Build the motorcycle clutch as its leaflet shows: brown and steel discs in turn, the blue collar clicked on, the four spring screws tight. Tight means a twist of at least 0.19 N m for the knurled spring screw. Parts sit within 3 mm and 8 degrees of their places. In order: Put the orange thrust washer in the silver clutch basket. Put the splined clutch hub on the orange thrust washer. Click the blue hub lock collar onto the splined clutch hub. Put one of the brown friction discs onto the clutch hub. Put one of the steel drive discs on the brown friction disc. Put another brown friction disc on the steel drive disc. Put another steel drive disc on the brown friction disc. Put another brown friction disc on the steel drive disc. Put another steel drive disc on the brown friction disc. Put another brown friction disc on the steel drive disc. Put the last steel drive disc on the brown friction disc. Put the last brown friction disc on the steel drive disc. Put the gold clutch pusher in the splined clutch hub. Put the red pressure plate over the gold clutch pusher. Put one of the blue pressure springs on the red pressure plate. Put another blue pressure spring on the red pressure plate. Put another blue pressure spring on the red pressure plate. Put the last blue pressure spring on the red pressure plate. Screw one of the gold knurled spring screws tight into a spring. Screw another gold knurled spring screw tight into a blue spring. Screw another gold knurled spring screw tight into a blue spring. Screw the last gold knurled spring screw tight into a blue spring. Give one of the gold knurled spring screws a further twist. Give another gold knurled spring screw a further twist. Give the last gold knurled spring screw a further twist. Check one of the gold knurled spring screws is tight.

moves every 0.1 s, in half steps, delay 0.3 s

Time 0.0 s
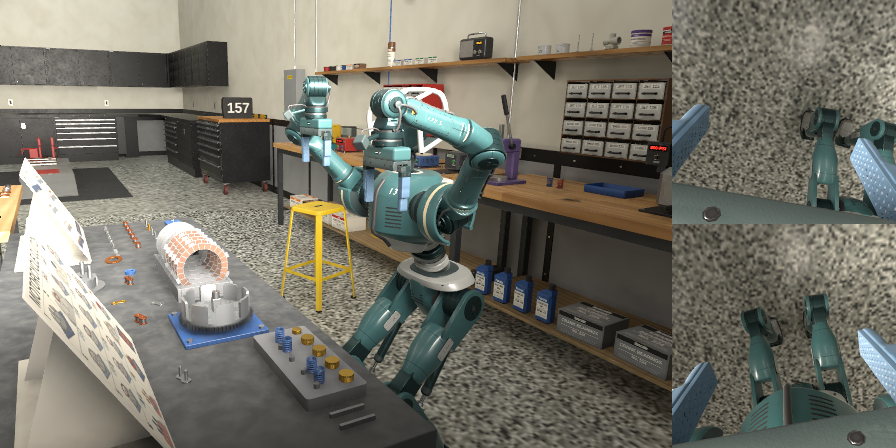C513 R483549643500600500447500585110e469529707 L526559536500600500446500584110e588530569

hold
R500498500 L500498500
R500490500e500490500 L500490500e500490500
R500478500e500478500 L500478500e500478500
R500468500e500468500 L500468500e500468500
R500462500e500462500 L500462500e500462500
R500452500e502456500 L500454500e498456500
R500448500e503454497 L500448500e497454503
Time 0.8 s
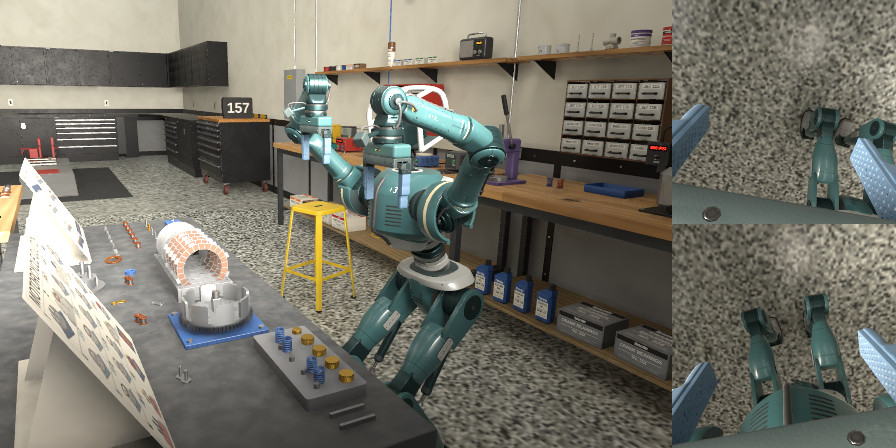C513 R483546643500600500447500585110e469525707 L526556536500600500446500584110e588526569

R502452500e502456498 L500452500e497456503
R500458500e500458500 L500458500e500458500
R500458500e500458500 L500456500e500458500
R500460500e500458500 L500458500e500458500
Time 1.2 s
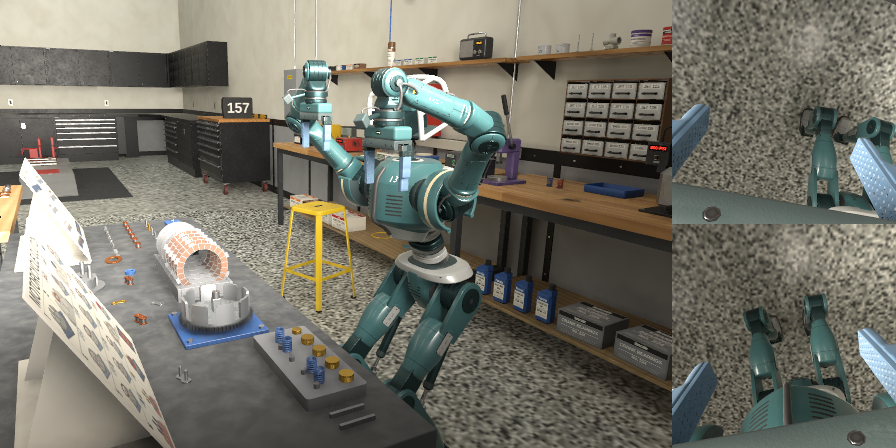C513 R483535643500600500447500585110e469515707 L526545536500600500446500584110e587516570

R500458500e500458500 L500458500e500458500
R500456500e500458500 L500458500e500458500
R500458500e500458500 L500458500e500458500
R500460500e500458500 L500458500e500458500
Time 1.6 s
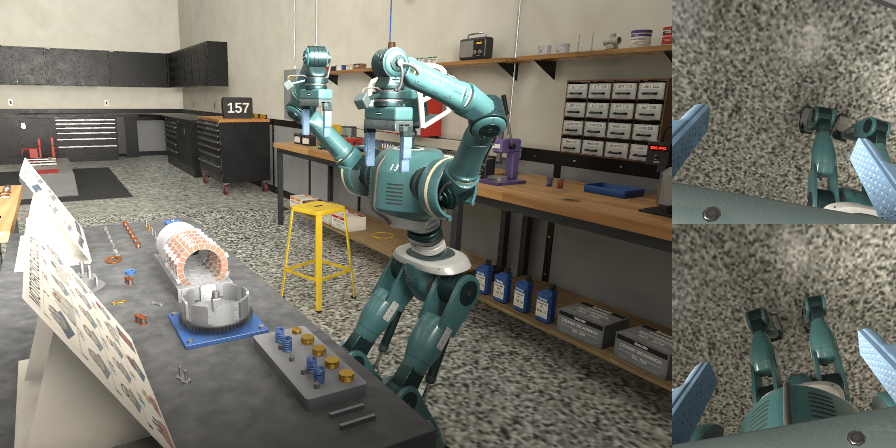C513 R483527643500600501447500585110e469506707 L526536536500600500446500584110e587507570

R500460500e498458500 L500460500e502458500
R500458500e500458500 L500460500e502458500
R500458500e500458500 L500458500e500458500
R500456500e500456500 L500456500e500456500
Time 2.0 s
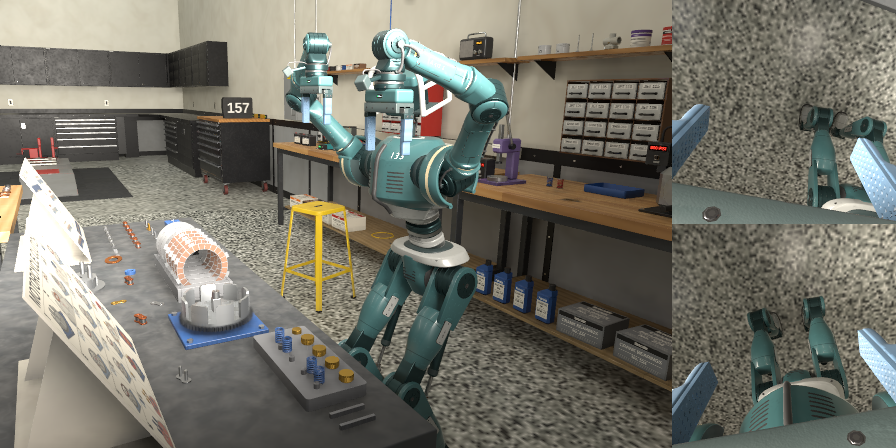C513 R483517643500600501447500585110e469497707 L526527536500600500446500584110e587498570

R500456500e500456500 L500456500e500456500
R500460500e500458500 L500458500e500458500
R500460500e500460500 L500460500e500458500
R500460500e500460500 L500460500e500460500
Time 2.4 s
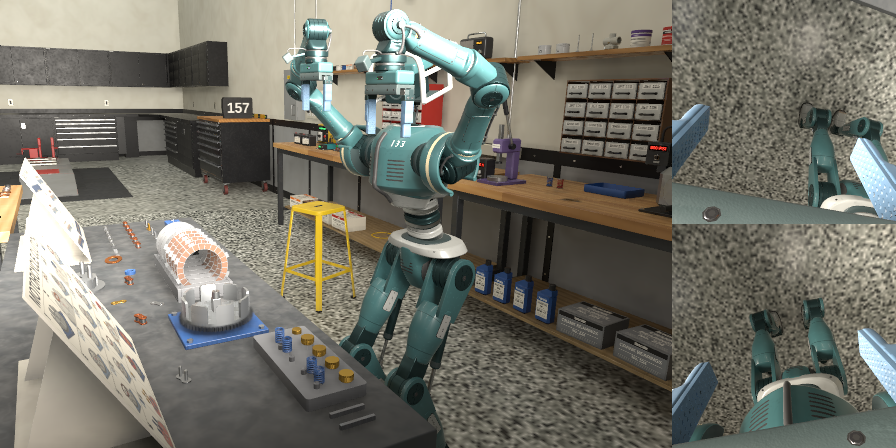C513 R483508643500600500447500585110e469488707 L526518536500600500446500584110e587489570

R500460500e500460500 L500460500e500460500
R500460500e500460500 L500460500e500460500
R500464500e498460500 L500464500e502460498
R500472500e495462503 L500472500e505464497
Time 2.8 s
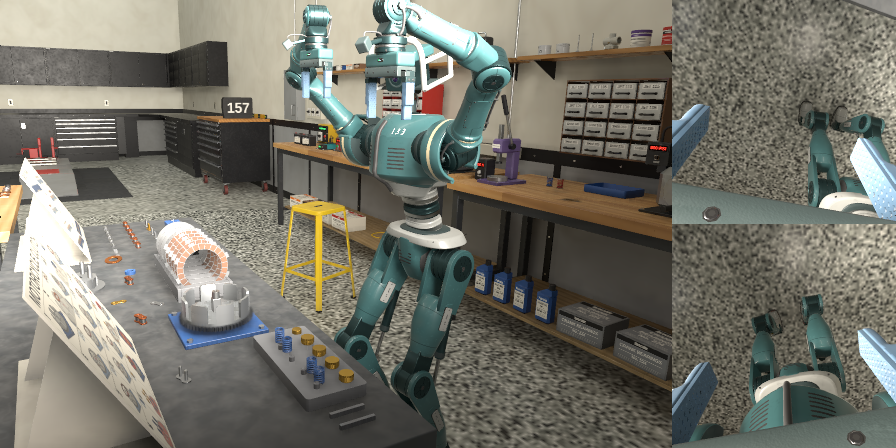C513 R483500643500600500447500585110e469479707 L526509536500600500446500584110e587480570

R500482500e495474503 L500482500e505474497
hold
hold
hold
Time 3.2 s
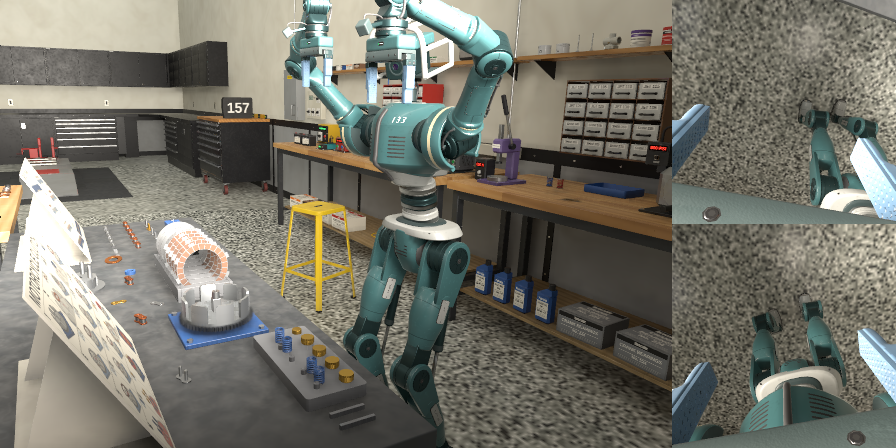C513 R483492643500600500447500585110e469472707 L526502536500600500446500584110e588473569

hold
R500498500
hold
R501502496498500498500
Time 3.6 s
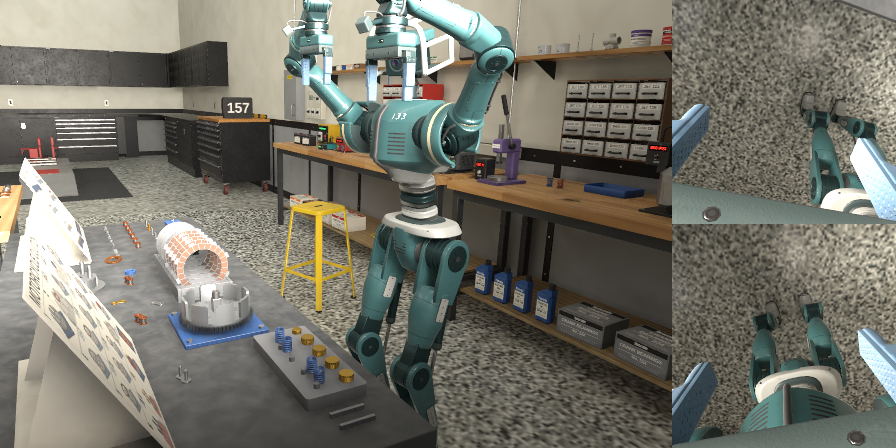C513 R483492643500600500447500585110e469472707 L526502536500600500446500584110e588473569

R503504493495500495500
R504506491494500493500
R507508486492500490500
R510510481489500488500
R511510477486500485500
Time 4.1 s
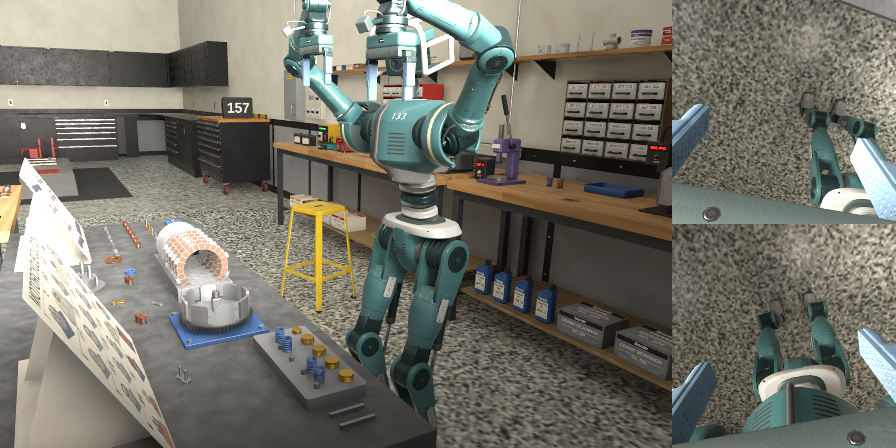C513 R484493641503600498447504585110e468473708 L526502536500600500446500584110e588473569

R513510475486500483500
R515510474483500479500e483518508
R516510472480502476500e482518510
R518508469480504474500e479524509
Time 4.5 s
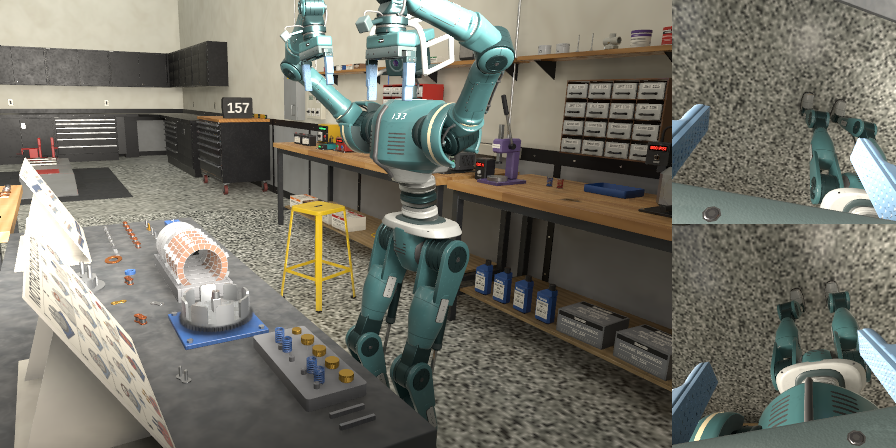C513 R486495637514598488448517584110e464476708 L526502536500600500446500584110e588473569

R521502467479504472500e477528507
R521498465477504468500e475532510
R521494465476506464500e474534512
R519490465475510462500e474538514
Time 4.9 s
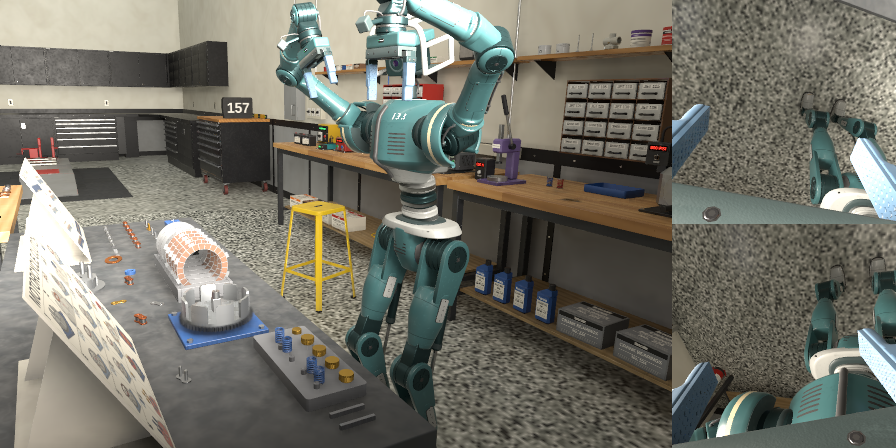C513 R490497630531591474455538581110e460481710 L526502536500600500446500584110e588473569

R518482463474512459500e474540514
R513476464472514455500e473544516
R507470468473514455500e474546520
R500464471473516451500e476548520
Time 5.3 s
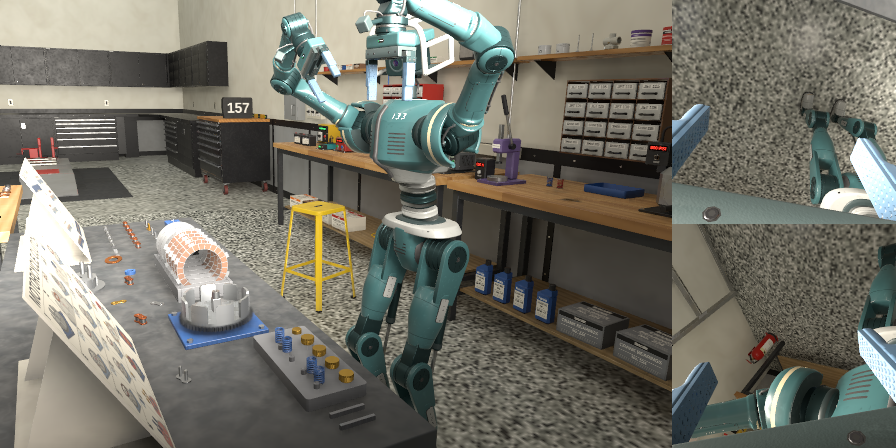C513 R494495622552573456475563574110e455489712 L526502536500600500446500584110e588473569

R490458472474520448500
R478454474474522446500
R467450479475524444500
R453452484477526442500
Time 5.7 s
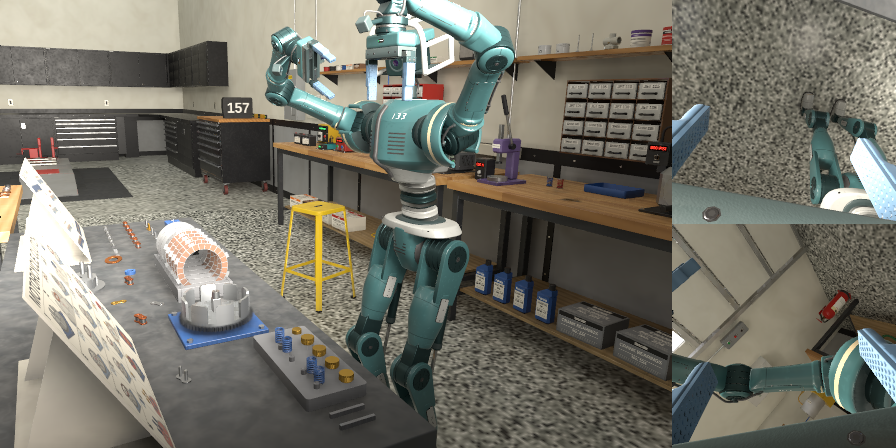C513 R494487615565542436509579561110e450499717 L526502536500600500446500584110e588473569

R438454489476530440500
R423458495478532437500e490554537
R408464500479534435500e493554541
R395476507482536436500e496554536
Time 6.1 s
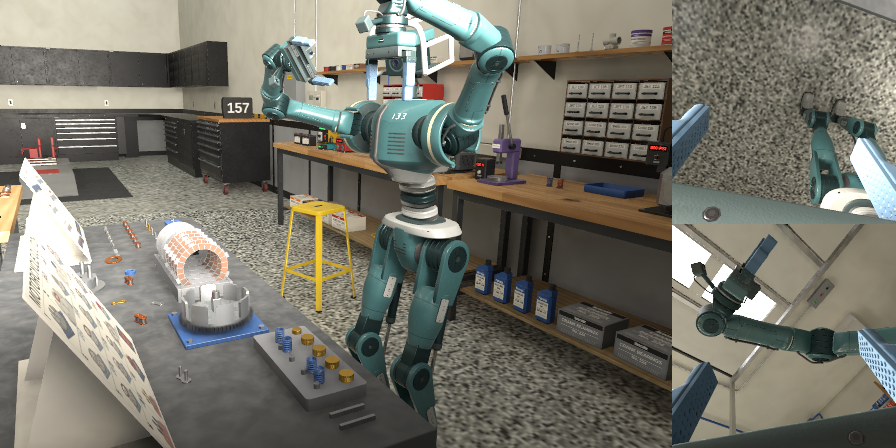C513 R485477612560501420552575540110e446511722 L526502536500600500446500584110e588473569

R385488516481538435500e499558539
R373502526483540434500
R367520536486542436500
R363536545488544435500
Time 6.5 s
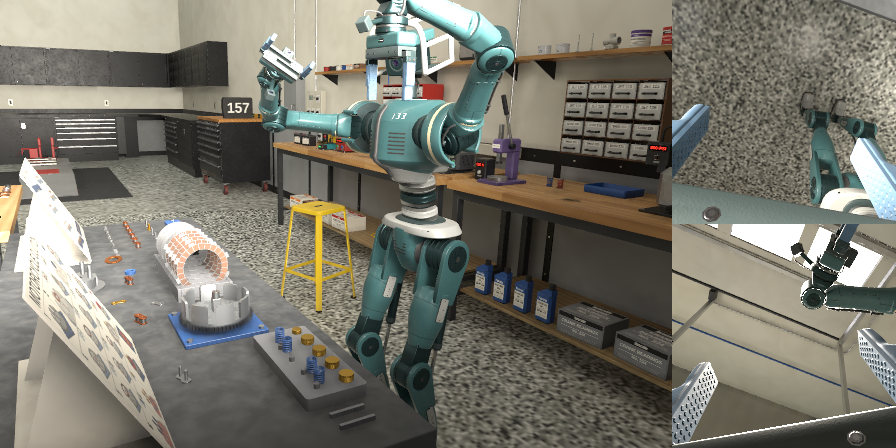C513 R460472614523464410592539508110e445522731 L526502536500600500446500584110e588473569

R361554556489546433500
R361572566491546430500
R362590578492546426500
R360606591488548419500
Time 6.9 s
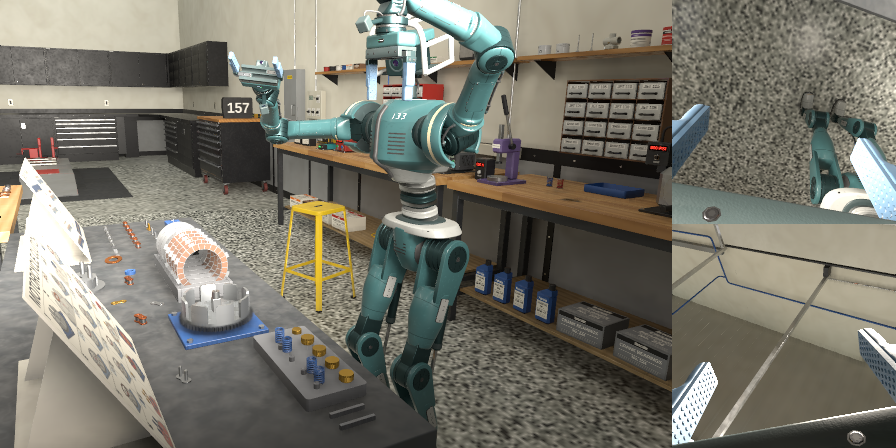C513 R434479623480456412598497479110e447533740 L526502536500600500446500584110e588473569

R360624605481550408500
R363636619469552398500e517516537
R377630620455552399500e512504528
R396612611445552410500e506494519
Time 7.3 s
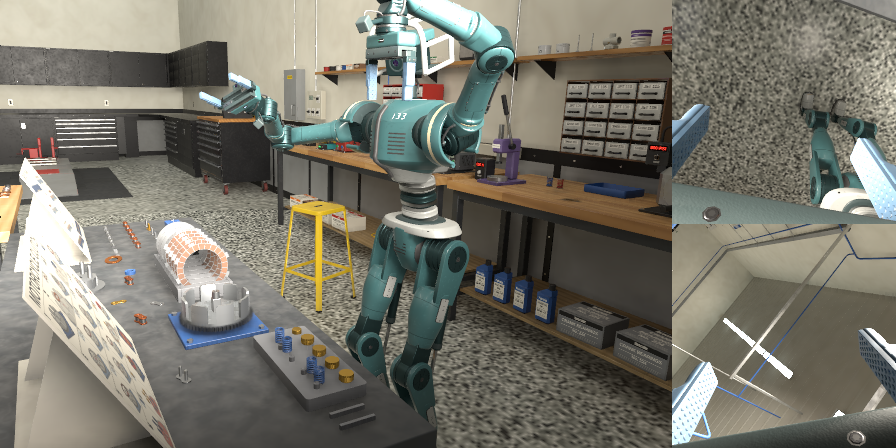C513 R405502642431477432566442452110e451540750 L526502536500600500446500584110e588473569

R416594601439550421500e505494511
R431580593437550430500e502490508
R442572587435552439500e498484502
R451566585435556447500e498486502
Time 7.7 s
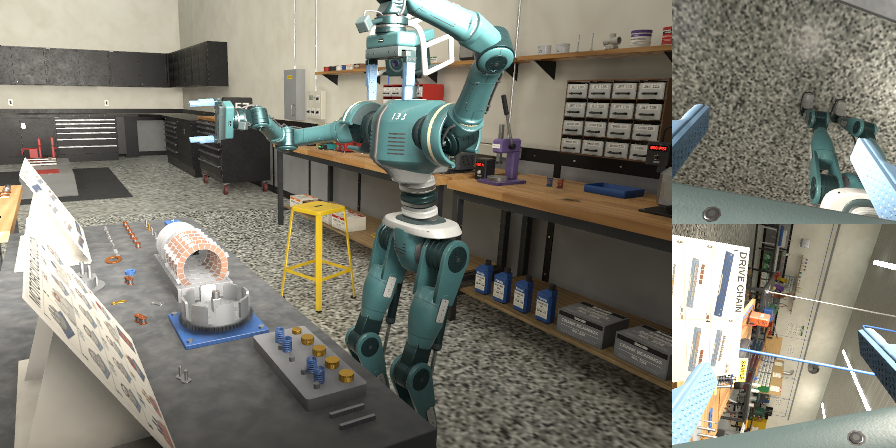C513 R382526666407513465497404471110e453540755 L526502536500600500446500584110e588473569

R461558582436558453500e498486500
R471554582439560458500e498486500
R479552581440564462500e498486500
R486548577441566466500e501490504
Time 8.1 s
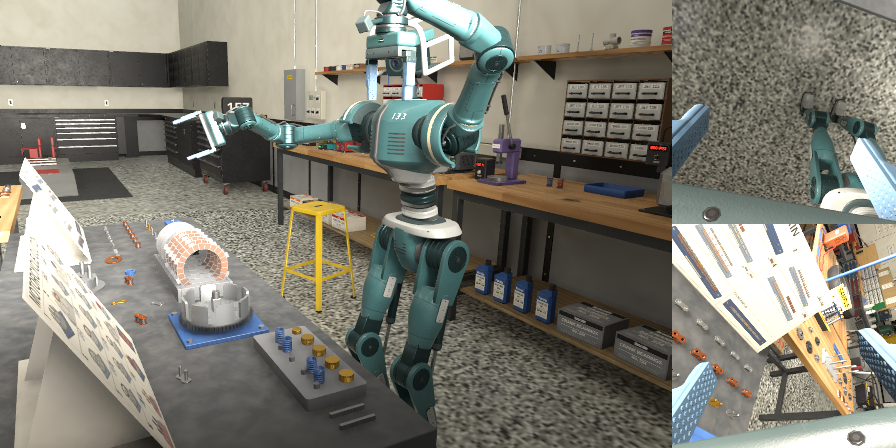C513 R372541685409541489458413527110e453537756 L526502536500600500446500584110e588473569

R492544574444566471500e501488506
R500542572447568475500e501490506
R505538569452568476500e498488500
R510534563454568477500e501490504
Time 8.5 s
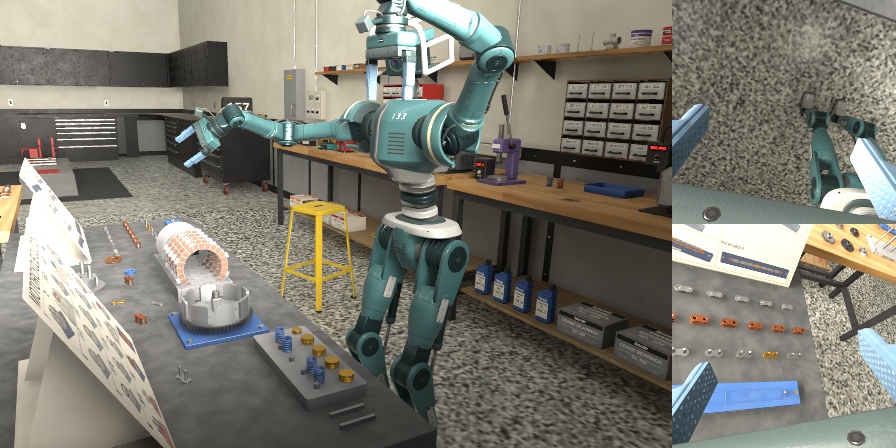C513 R369551701422562508466447578110e453534757 L526502536500600500446500584110e588473569

R513530559459568481500e501488504
R517528556463568482500e500492502
R520524551466568485500e500492502
R521522547468566487500e501490504
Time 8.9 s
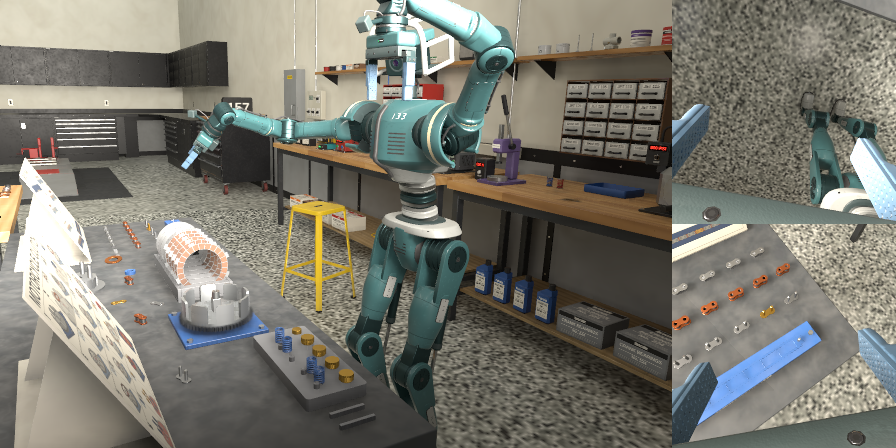C513 R371559717443579521513484598110e453532758 L526502536500600500446500584110e588473569

R522518542473562488500e501490504
R523514538477560487500e503492503
R524512534479558488500e500492502
R523510530481554490500e500494502
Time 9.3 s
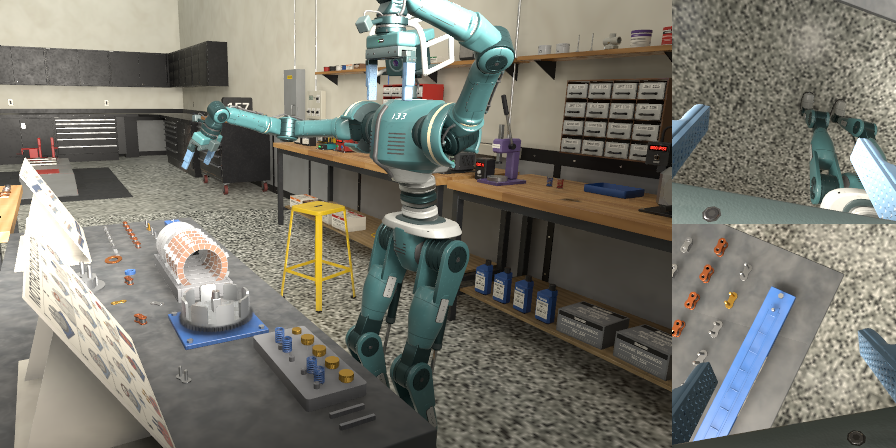C513 R376564726462589525556501583110e454530759 L526502536500600500446500584110e588473569

R522508526484550491500e503494505
R522506524486548491500e500494502
R519504522488544490500e500492502
R518504518490540492500
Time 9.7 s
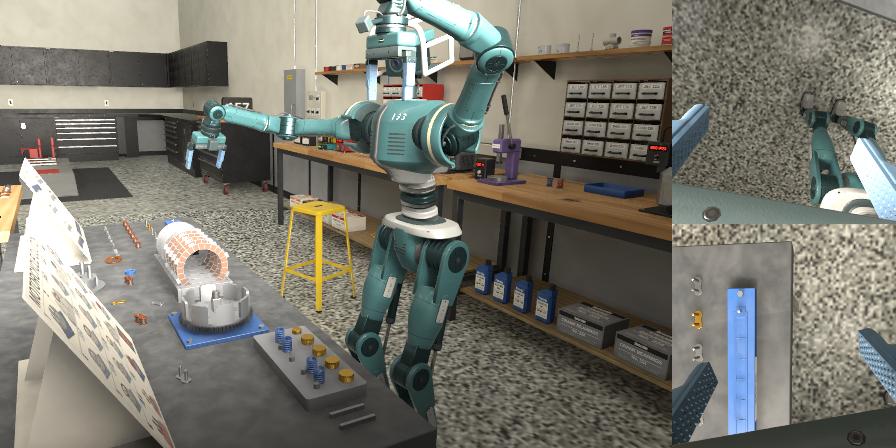C513 R380565732477594524582505558110e454529760 L526502536500600500446500584110e588473569

R518502516490538492500
R515502513492534494500
R513500511495528495500
R512500510495524495500e498492502
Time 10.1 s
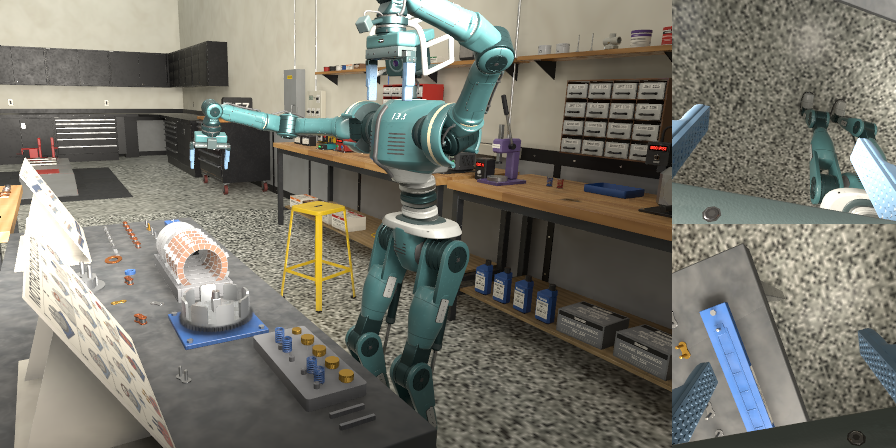C513 R385566737491597521596503526110e454528760 L526502536500600500446500584110e588473569

R510500508495520495500
R508500506497516497500
R507502505499512496500
R505500503500508498500
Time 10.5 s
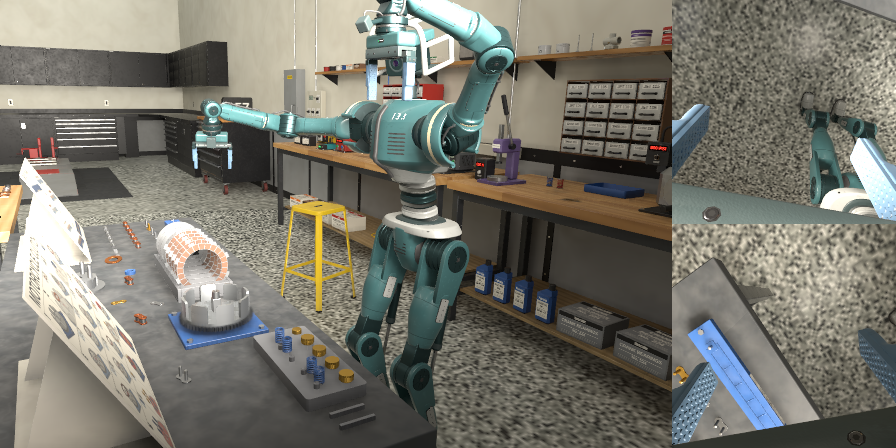C513 R387566738497598519599501511110e454527761 L526502536500600500446500584110e588473569

R502500502500504498500
R500500500500502500500
hold
hold
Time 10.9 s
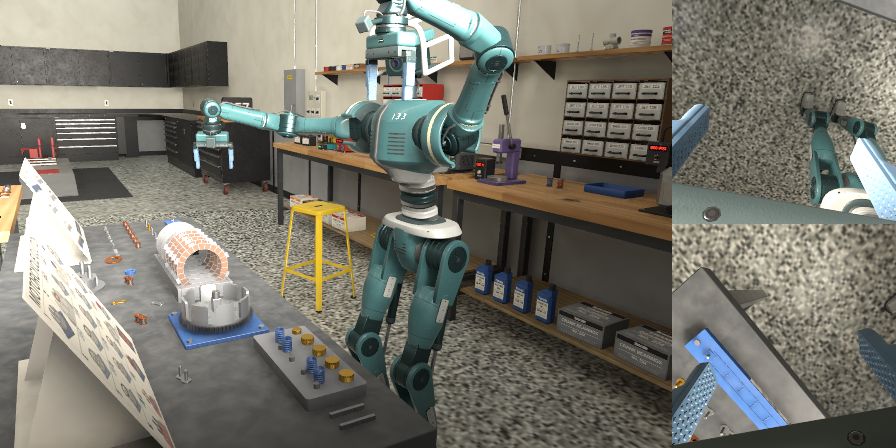C513 R388566739500598518600499504110e454527761 L526502536500600500446500584110e588473569

hold
B502501500
B505504499
R500500500 B510508499
B515512499
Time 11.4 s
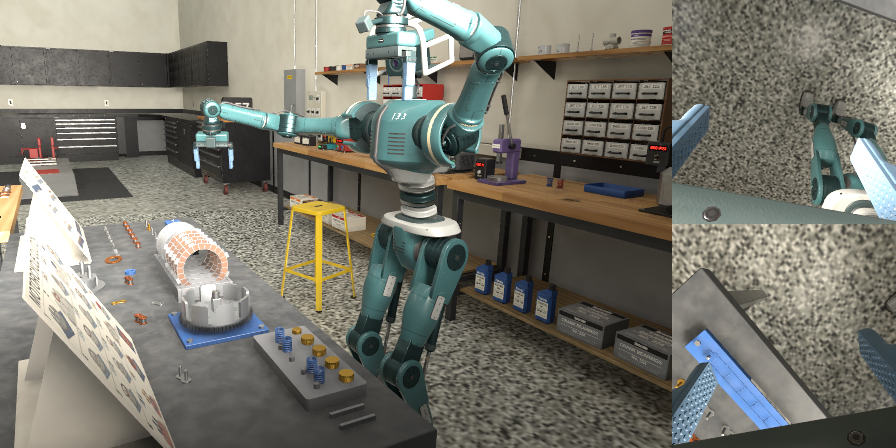C513 R388566739500598518600500504110e454527760 L526502536500600500446500584110e588473569

B520515498
B525519497
B529522497
B532525497
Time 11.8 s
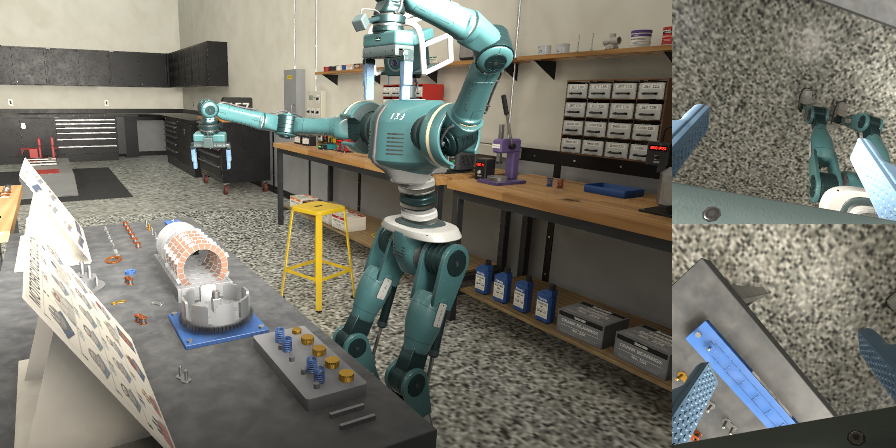C513 R385566732500598518600500503110e452527754 L522502528500600500447500585110e585473562

B536528497
B540531496
B543533496
B545534495
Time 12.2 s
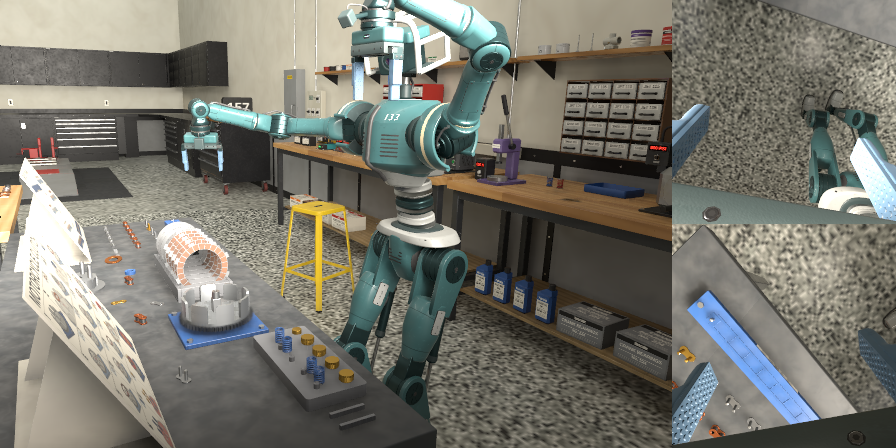C513 R380566718500598518600500502110e447527739 L515502514500600500447500585110e578473546

B547536495
B549537495
B551539495
B551539495
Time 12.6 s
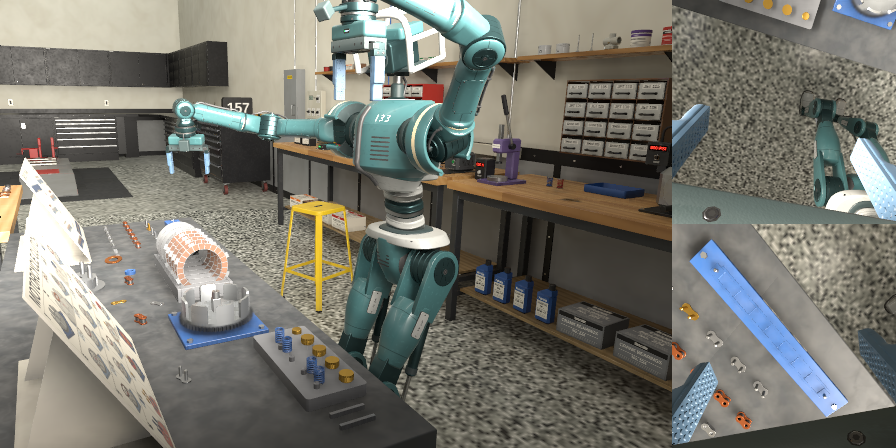C513 R371566696500598518600500501110e439527718 L503502489500600500449500586110e567473523

B551539495
B551539495
B551539495
B550538495
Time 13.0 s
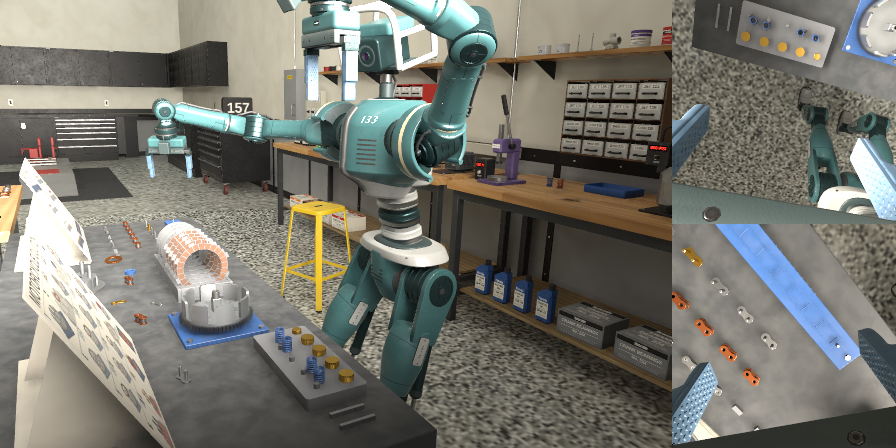C513 R361566673501598518600500499110e430527694 L490502464500600500450500587110e555473497

B547536495
B546535495
B543533496
B541531496
